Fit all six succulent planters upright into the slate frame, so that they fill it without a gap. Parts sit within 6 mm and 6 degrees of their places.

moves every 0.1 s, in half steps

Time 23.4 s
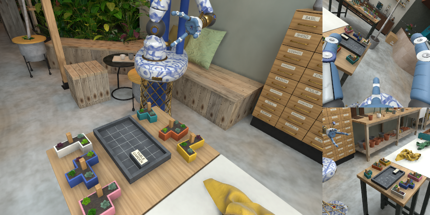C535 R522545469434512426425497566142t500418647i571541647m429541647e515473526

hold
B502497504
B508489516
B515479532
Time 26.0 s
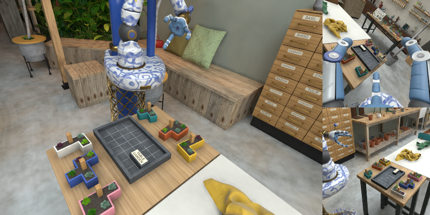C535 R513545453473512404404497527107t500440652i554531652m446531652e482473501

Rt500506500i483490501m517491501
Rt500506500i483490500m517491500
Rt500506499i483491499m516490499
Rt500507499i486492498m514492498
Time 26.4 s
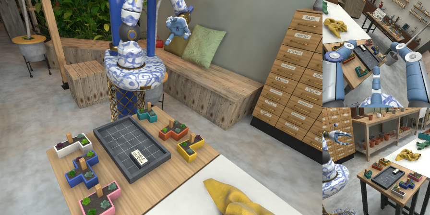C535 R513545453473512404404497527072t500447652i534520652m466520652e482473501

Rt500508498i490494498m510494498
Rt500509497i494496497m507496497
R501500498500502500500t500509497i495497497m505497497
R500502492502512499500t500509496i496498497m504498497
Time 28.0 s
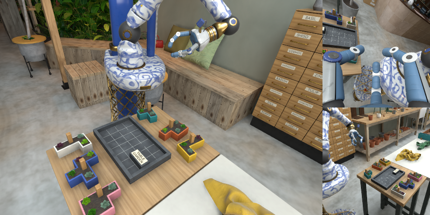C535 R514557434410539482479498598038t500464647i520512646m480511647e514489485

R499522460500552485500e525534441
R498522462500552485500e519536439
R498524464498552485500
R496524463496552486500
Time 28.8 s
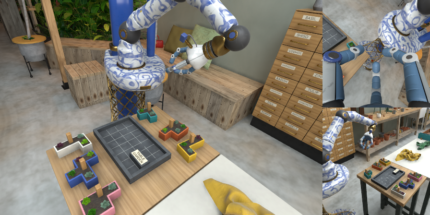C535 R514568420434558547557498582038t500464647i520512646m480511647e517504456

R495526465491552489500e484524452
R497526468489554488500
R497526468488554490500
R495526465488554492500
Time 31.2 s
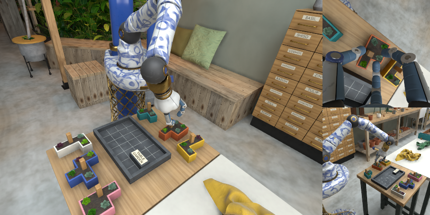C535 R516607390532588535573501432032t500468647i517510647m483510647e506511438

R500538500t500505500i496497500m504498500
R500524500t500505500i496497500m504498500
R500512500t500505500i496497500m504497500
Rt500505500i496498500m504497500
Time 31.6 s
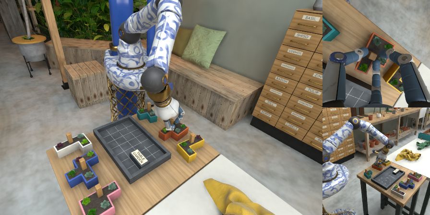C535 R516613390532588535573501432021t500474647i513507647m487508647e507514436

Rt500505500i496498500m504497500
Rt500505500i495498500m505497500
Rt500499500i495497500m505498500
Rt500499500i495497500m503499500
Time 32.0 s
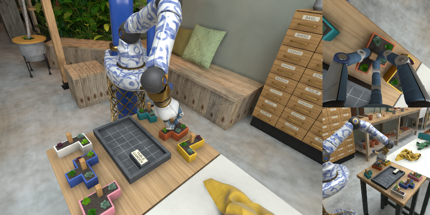C535 R516613390532588535573501432013t500477647i509505647m491505647e507514436

Rt500502499i499499499m502499499
Rt500512496i489493492m512493492
Rt500521491i479488483m521487483
Rt500525487i473484477m527484476
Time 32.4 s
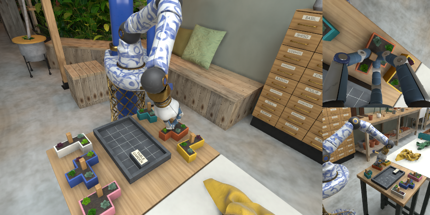C535 R516613390532588535573501432007t500479646i506504645m494504646e507514436

R498496499500502500500m526484478
R492482500500512500500
R484466500498524499500e495472517
R475460499498538499500
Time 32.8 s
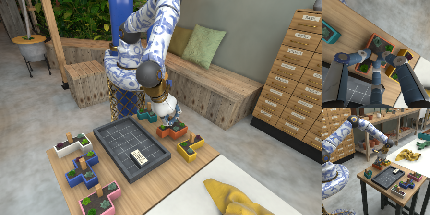C535 R514609390536588530563500423006t500480646i505504645m495504645e506511438

R469462500500550500500
R465466500500556500500
R463470500500556500500
R465476500501556498500e488464528
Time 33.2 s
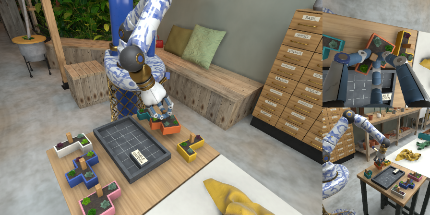C535 R507602389546588512526500403006t500480646i505504645m495504645e502501444

R465480500498558499500e492468529
R465482500498558499500e493468531
R465486500500556500500
R465490498500556500500
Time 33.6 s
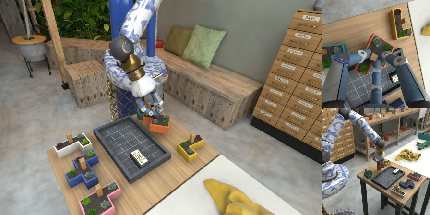C535 R499599389547588490482499402006t500480646i505504645m495504645e500494450

R467494499498558501500
R466496501498558501500
R466498501498558499500e503482532
R466498501498556499500
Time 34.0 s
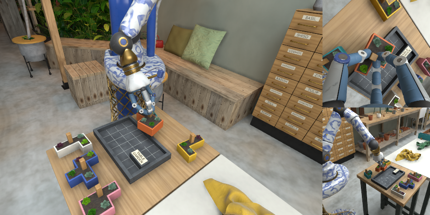C535 R491599388538588470441498420006t500480646i505504645m495504645e499489457

R467498499499556502500
R467500499499558502500
R469500500498558501500
R469500500498558501500e517498528
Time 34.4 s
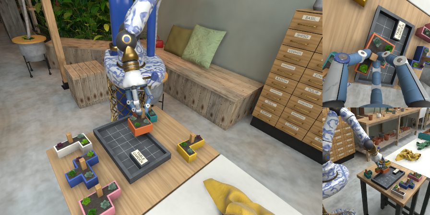C535 R484599387521588456412497453006t500480646i505504645m495504645e500487463

R469500500499558502500
R469500498499556502500
R469500498498556501500
R469502498498558501500
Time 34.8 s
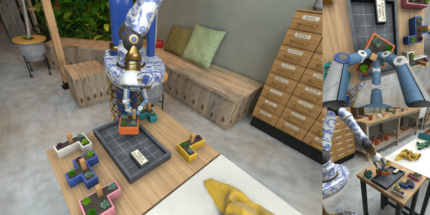C535 R476600387499587451400496495006t500480646i505504645m495504645e504487467

R469502498499558502500e527514508
R470502496499558502500e552534506
R470504496499558504500e581562506
R470504496499558502500e597588502
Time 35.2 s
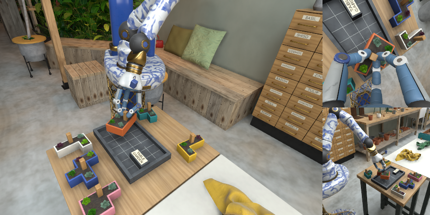C535 R468601386477587457408495538006t500480646i505504645m495504645e515495468

R469506498499558502500
R469506498499556502500
R472506496499550502500
R478506496499538502500
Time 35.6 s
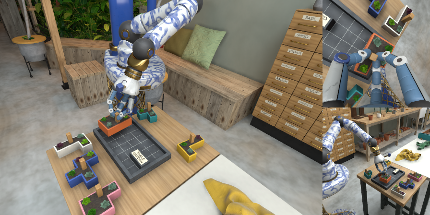C535 R461602385461587469430493571006t500480646i505504645m495504645e530516466

R486506498500526500500
R494502500498514499500
R498500501
hold
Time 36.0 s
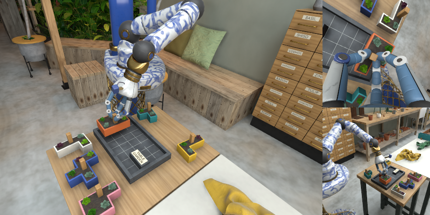C535 R460603385459587472436494577006t500480646i505504645m495504645e533521464

hold
R498504499496496499500
R496512501494494498500
R498518501496498499500
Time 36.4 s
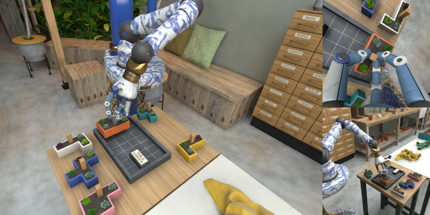C535 R460605385460586469434497575006t500480646i505504645m495504645e531519463

R500524500
R500526500
R499524502
R499514502
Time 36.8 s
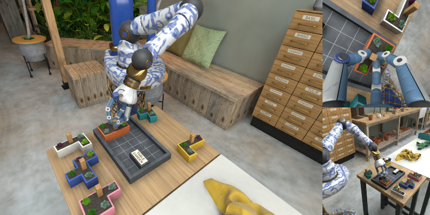C535 R460611385460586469435497575006t500480646i505504645m495504645e531521461

hold
hold
R500500500t500489499i507503500m494503500
Rt500492497
Ri507503500m493503500
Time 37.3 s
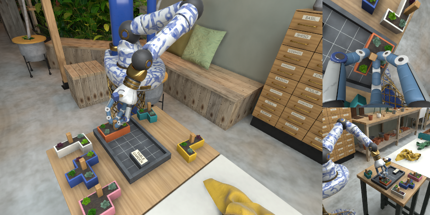C535 R460611385460586469434497575013t500475644i508505645m492505645e531521461

Rt500488499i509504502m491505502
Rt500492503
Rt500495503
hold
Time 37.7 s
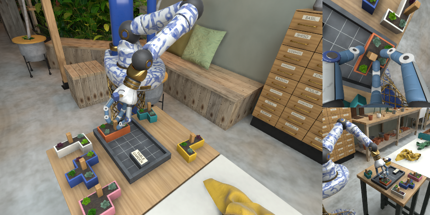C535 R460611385460586469434497575032t500465645i516509646m484509647e531521461

Rt500501501
hold
hold
R485484494
R469470485498498501500
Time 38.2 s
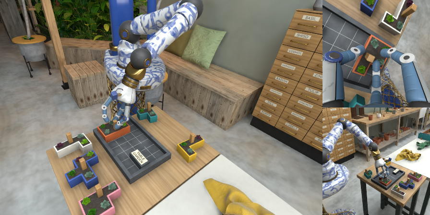C535 R457609384460586469434497575032t500466646i516509647m484510647e531520461

R445468474495498503500e471478469
R422472466495498503500e456476450
R409484460493496502500e439476435
R406496459493496504500e432476433
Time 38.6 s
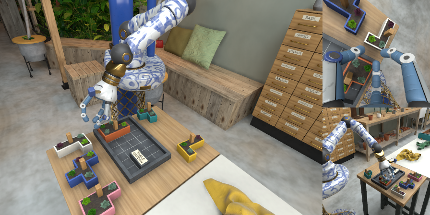C535 R440604376459584464433499574032t500466646i516509647m484510647e521515450

R411500462493496504500e429482436
R420502465493496504500e434486446
R439502472e449492461
R461500483498498501500
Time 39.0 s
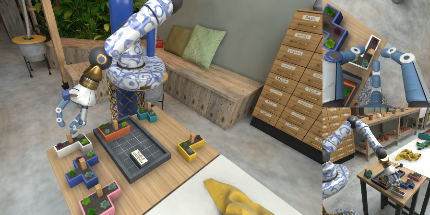C535 R425604369458581460431500572032t500466646i516509647m484510647e507512438

R481500493
R494500498
hold
hold
R502510501498502499500t500502500i498499500m503498500
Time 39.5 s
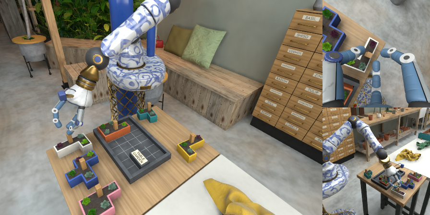C535 R423604369458581460431500572032t500466646i516509647m484510647e505512437

R502524501t500505500i496498500m504497500
R500532500m505497500
R499534502t500504500i495498500m505497500
R499528502t500504500i495498500m505497500
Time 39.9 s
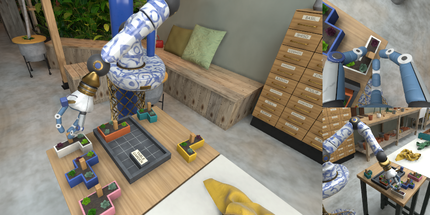C535 R423611369457581459431500573023t500471646i513507647m488507647e504514434

R502518501t500504500i496497500m505497500
R500508500t500504500i495497500m505497500
R500502500t500504501i495497500m505497500
Rt500505500i495497499m505498499
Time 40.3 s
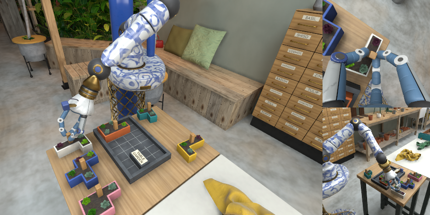C535 R423613369457581459431500573012t500475647i508504647m493504647e504516433

Rt500502500i496498499
R500500500t500508496i489494493m512493492
Rt500517492i479488484m522487483
Rt500523487i472484475m529483474
Rt500522488m528484475
Rt500522489i473485477m528484476
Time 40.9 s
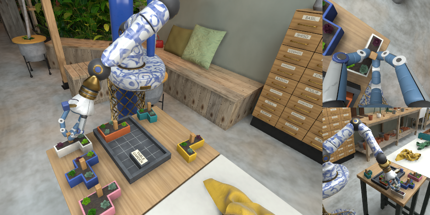C535 R423614369458581459431500573006t500478645i505503646m495502646e504516433

hold
hold
R500496500
hold
hold
